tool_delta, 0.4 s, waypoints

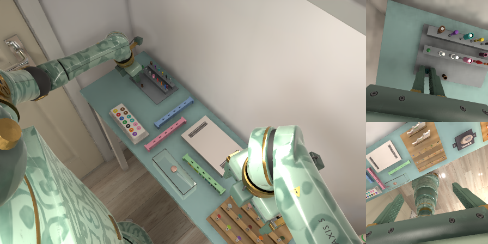R 127 565 156, 0 100 0, 48 0 -88, 110. L -175 913 725, 15 98 14, 68 -1 -73, 11. Base. Camera 932, 1 87 50, 100 -1 0

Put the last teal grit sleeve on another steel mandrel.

R501499500500500500500 L501500501499500502493 B500500500
